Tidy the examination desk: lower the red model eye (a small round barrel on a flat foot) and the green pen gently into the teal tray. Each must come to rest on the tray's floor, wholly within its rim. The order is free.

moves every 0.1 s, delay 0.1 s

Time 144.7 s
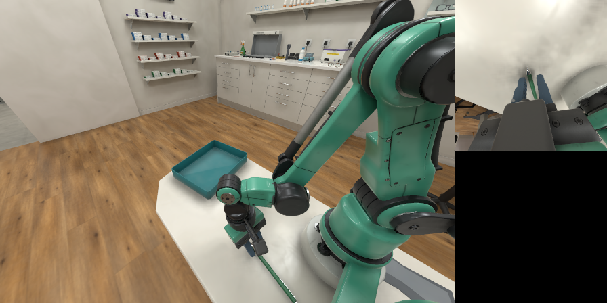C536 R520598292532594487580480557018

R500503500
hold
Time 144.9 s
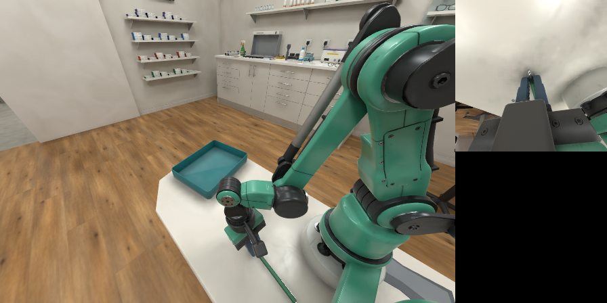C536 R520599292532594487580480557009

hold
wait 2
R500498500
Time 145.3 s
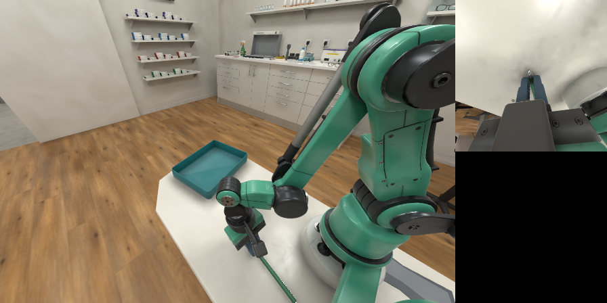C536 R520599292533594487580480557008

R499493502500501500500
R497484509500503500500
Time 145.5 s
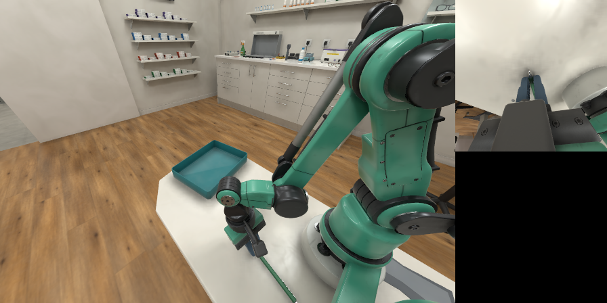C536 R520599292532594487580480557008

R495477519499506501500
R491474532499510502500
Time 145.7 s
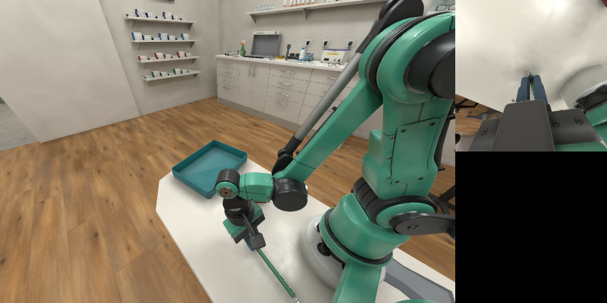C536 R519596294532594487581480556008

R488474542499512503500
R487481548499514503500
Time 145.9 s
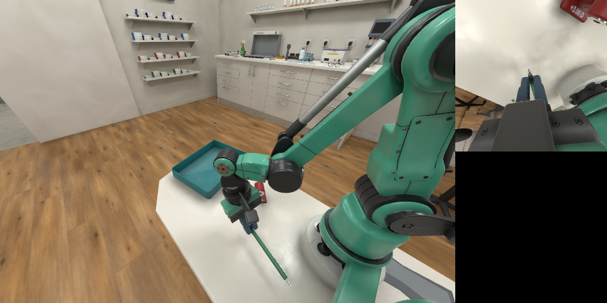C536 R517589302529594483586483548008

R486488551499515503500
R485495551499515503500
